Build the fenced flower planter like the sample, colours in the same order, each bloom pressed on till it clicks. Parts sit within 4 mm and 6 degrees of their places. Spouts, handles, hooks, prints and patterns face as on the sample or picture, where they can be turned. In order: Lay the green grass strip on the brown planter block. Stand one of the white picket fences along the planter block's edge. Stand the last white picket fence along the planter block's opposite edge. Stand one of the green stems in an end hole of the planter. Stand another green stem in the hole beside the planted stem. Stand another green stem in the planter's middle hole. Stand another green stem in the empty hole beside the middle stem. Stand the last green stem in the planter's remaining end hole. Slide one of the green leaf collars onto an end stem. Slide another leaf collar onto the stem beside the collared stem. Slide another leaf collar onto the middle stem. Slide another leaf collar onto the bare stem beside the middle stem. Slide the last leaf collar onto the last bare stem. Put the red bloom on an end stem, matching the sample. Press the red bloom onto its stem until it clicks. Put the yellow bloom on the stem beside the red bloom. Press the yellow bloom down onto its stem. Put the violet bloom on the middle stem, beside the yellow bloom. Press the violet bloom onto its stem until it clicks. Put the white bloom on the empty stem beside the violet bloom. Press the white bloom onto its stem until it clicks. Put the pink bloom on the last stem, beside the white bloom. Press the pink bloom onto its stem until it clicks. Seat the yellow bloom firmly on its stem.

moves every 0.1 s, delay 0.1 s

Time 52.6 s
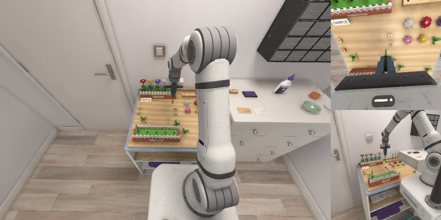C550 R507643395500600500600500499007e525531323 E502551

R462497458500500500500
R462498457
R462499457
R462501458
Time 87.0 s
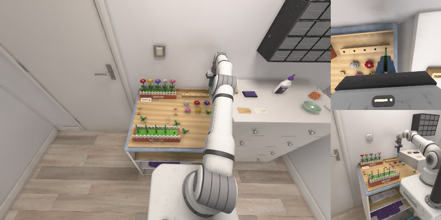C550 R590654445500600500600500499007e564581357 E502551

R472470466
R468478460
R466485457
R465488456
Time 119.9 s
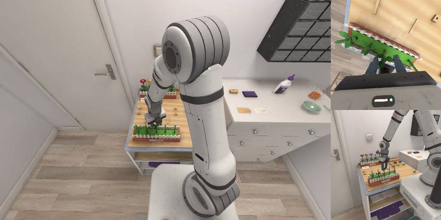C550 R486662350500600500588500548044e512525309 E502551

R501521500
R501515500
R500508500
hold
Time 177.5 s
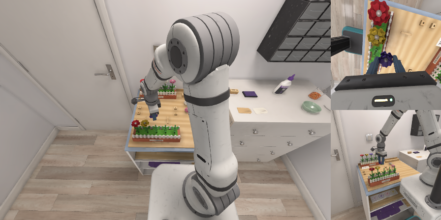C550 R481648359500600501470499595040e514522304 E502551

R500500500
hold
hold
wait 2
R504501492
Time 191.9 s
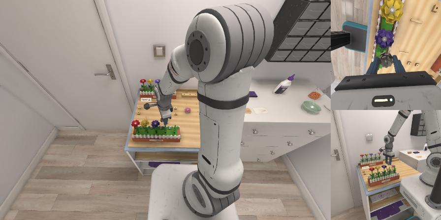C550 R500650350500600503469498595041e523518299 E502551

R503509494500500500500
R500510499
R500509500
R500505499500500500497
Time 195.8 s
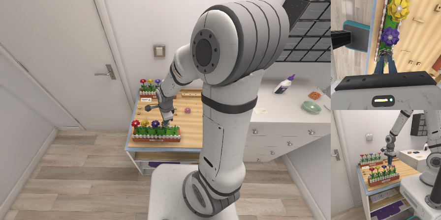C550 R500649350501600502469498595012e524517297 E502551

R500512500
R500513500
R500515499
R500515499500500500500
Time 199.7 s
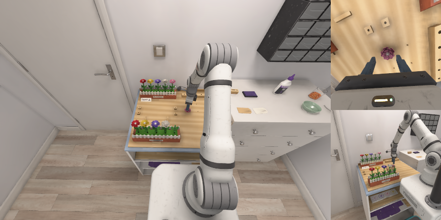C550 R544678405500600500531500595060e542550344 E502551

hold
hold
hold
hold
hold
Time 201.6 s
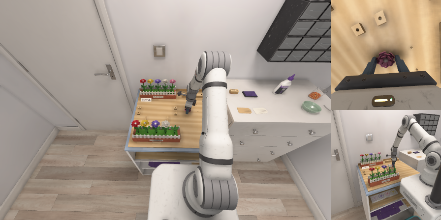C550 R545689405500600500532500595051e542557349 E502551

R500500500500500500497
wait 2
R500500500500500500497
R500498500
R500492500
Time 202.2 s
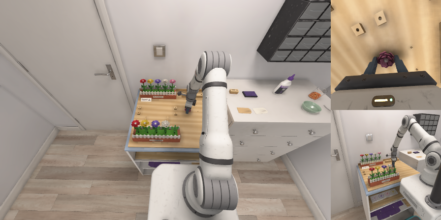C550 R545689405500600500532500595048e542557349 E502551

R499483498500499500497
R494473491500495500500
R487465482500490500500
R480463473500487500497
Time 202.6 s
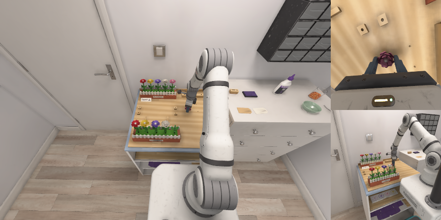C550 R543681403500600500528500596046e541548343 E502551

R476465467500486500500
R474468464500486500500
R472470463500486500497
R472472462500486500500
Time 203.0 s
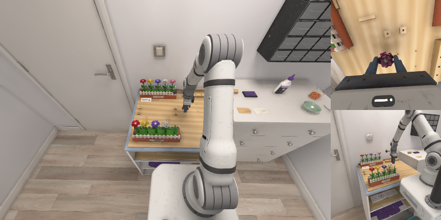C550 R533666389500600501508499600044e535534329 E502551

R472473461499486500500
R472474461499486500500
R471476461499486500497
R472478463500487500500
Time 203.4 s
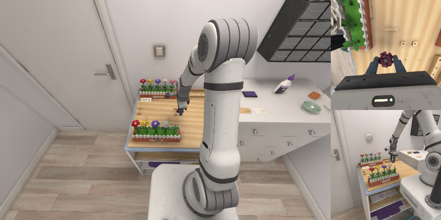C550 R521655372500600501487499599042e530524313 E502551

R475481466500488500500
R481488474499491500500
R488494483499494501500
R494499492499497501497
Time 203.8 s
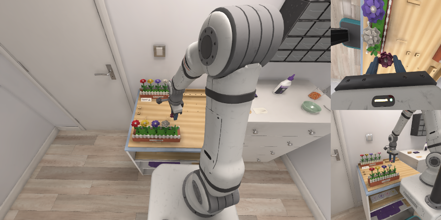C550 R512649360501600501472499596041e528519302 E502551

hold
hold
hold
hold
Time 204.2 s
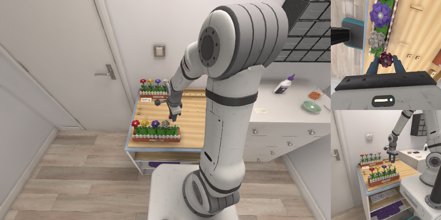C550 R511649358500600500470500595040e528519302 E502551

R500499500
hold
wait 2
R503501492
R507502484501500499500
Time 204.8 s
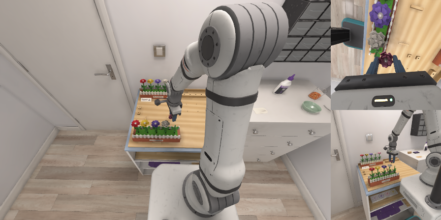C550 R511648358500600500470500596040e528518301 E502551

R509503479
R509504480
R506507487500499500500
R503509494
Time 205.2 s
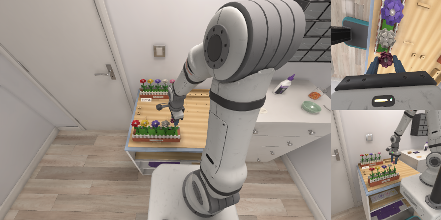C550 R514650350501600501470499595042e529517297 E502551

R501510498
R500509500500500500497
R500506500
R500502500500500500497
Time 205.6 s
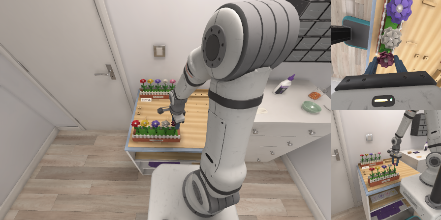C550 R515654349501600501470499595047e528518300 E502551

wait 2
R500501500500500500507
hold
R500501500500500500507
hold
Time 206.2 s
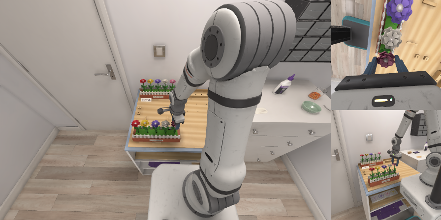C550 R515654349500600501470499595050e528518300 E502551

R500501500500500499510
R500501500500500499508
R500500500500500500500
R500499500
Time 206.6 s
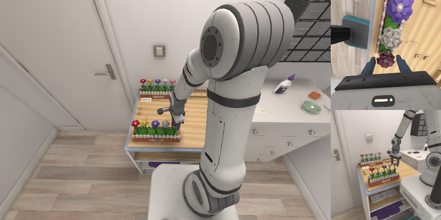C550 R515654349501600501470499595059e528518300 E502551

hold
hold
hold
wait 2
R500494500
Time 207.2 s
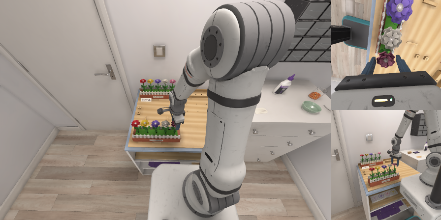C550 R515654349501600501470499595058e528518300 E502551

R500488500
R500486500
R500488500
R500492501
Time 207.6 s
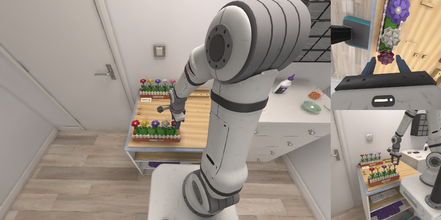C550 R515649350501600501470499595058e530516296 E502551

hold
hold
R500500500500500500460
R500500499500500500460
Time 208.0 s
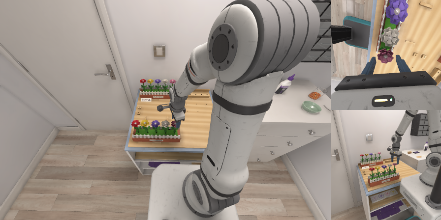C550 R515648350501600501470499595056e530516295 E502551

R500500499500500500460
R500500500500500500465
hold
hold
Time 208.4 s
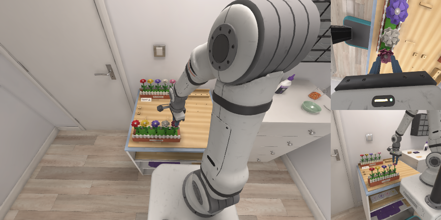C550 R515648349501600501470499595020e530516295 E502551

hold
hold
R500501500
R500505500
R500510500
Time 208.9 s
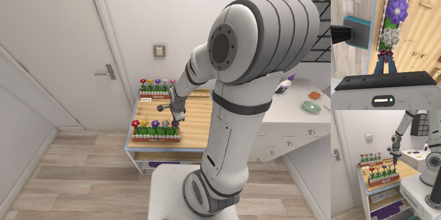C550 R515649350501600501470499595012e530516296 E502551

R500513500
R500514499
R500515499
hold
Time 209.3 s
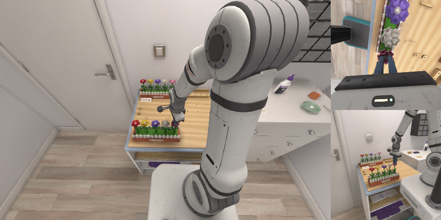C550 R514650350501600502470499595012e529517298 E502551

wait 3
R500516500
hold
R501517499
hold
hold
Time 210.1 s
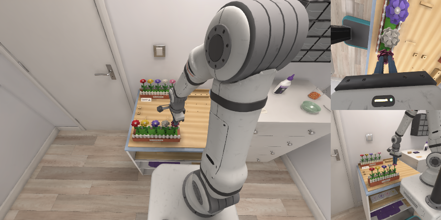C550 R515650350501600502470499595012e529517298 E502551

hold
R500510499
R500503499
R501492500500501500500
R504479501500503500540
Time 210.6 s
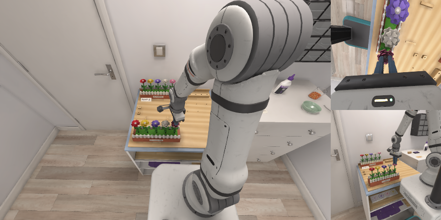C550 R515649349501600501470499595012e530516295 E502551

R515467503500507500540
R527463506500511501540
R538466509500513501540
R543471510499513500540
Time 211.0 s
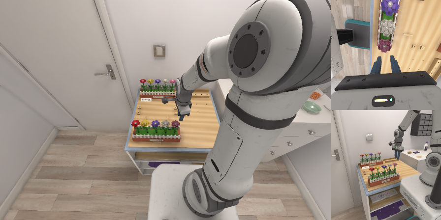C550 R527633352500600501486499599038e535513285 E502551

R543477510499512500540
R540483509500511500540
R531491507500508499540
R521497504500505499539
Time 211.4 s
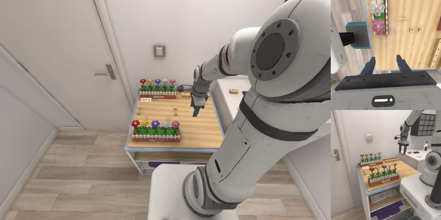C550 R541627356500600501499499600070e539512282 E502551

R510501503
R503501501
hold
hold
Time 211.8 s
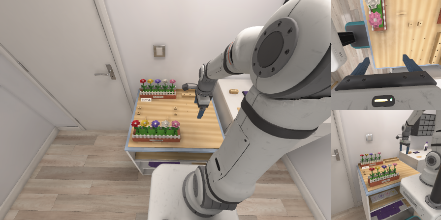C550 R544627356500600501501499600100e540512282 E502551

hold
hold
hold
R495496500500500500462
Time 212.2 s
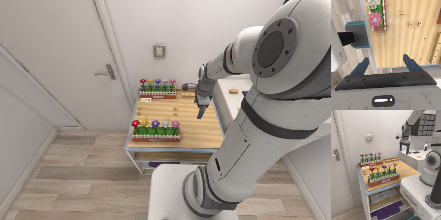C550 R544627356500600501501499600100e540512282 E502551

R488492499500499500500
R475494498500497500500
R463499497500495500500
R454505497499495500500
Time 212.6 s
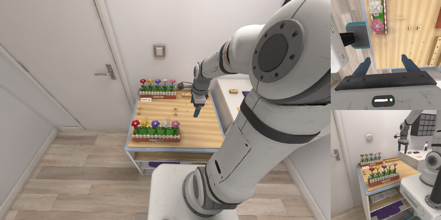C550 R534625355501600501497499600081e538512281 E502551

R450509497500495500500
R449512496500494501500
R449513496500494501500
R450514497500494501500
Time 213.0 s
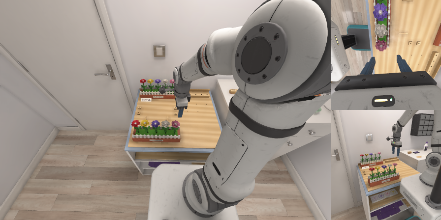C550 R513630354501600500489500599062e533513285 E502551

R450516497500494501500
R451517496500494500500
R451517497500494500500
R451518497500494501500
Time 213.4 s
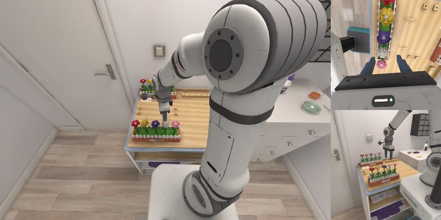C550 R492636352501600500480500598062e524516292 E502551

R451519497500494501500
R455518497500495501500
R461517497500495501500
R472514498
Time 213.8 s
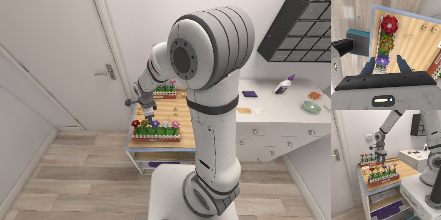C550 R472645351501600500472500596062e513520298 E502551

R483510499500498501500
R492505500
hold
R500500500500500500500
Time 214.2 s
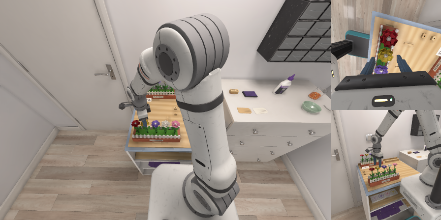C550 R469647350500600500471500596062e510522300 E502551

hold
hold
R500500500
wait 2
R500507500499500498500
R501514500498500497500
R501518500
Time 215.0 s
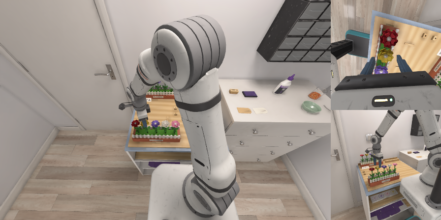C550 R469650351502600499471502596062e507524302 E502551

R500516500499500499497
R500510499
R500504500
R501501500500500500497
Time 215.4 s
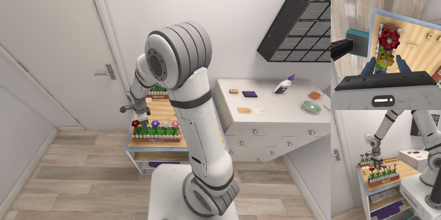C550 R469654350503600498471503596059e505526305 E502551

hold
R500500500500500500497
hold
R500500500500500500497
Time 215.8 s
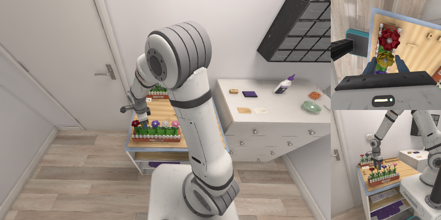C550 R469654351503600498471503596054e505526305 E502551

hold
R500500500500500500497
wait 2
R501500499
R501500498501500501500
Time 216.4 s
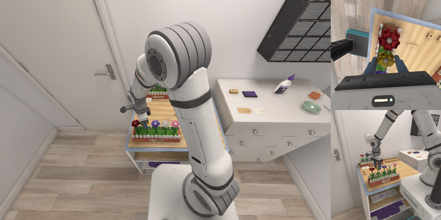C550 R469654350503600498471503596051e505526305 E502551

R502500498501500502500
R502500498501500502500
R502500499501500501500
R502500499501500501500
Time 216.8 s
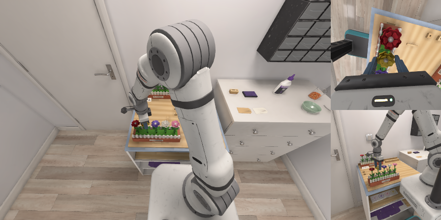C550 R470654350501600500471501596051e507525304 E502551

hold
hold
hold
hold
hold
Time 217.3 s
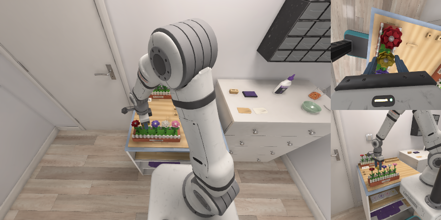C550 R470654350500600500471500596051e507524304 E502551

R500500500500500500507
hold
hold
hold
hold
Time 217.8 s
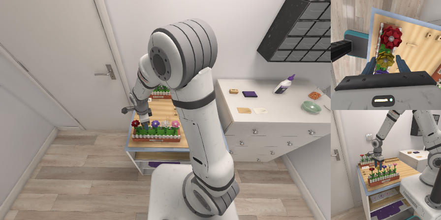C550 R470654350500600500471500596058e507524304 E502551

hold
R500493500
R500488500
R500486500
R500488500
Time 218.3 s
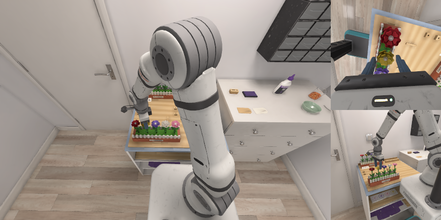C550 R470651350500600500471500596058e509523302 E502551

R499492500
R500497500
hold
R500500500500500500460
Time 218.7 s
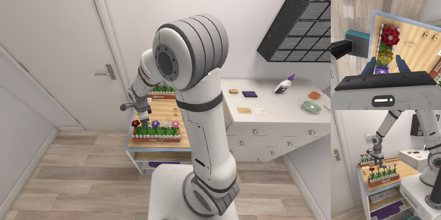C550 R470648350500600500471500596058e510522301 E502551

R500500500500500500460
R500500500500500500460
R500500500500500500467
hold
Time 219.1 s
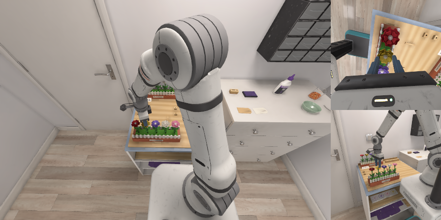C550 R470649350500600500471500596027e509522301 E502551

hold
hold
hold
R500501500
R500505500
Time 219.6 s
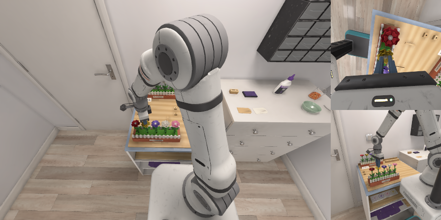C550 R470649350500600500471500596012e509522301 E502551

R500510500
R500512500
R501515499
hold
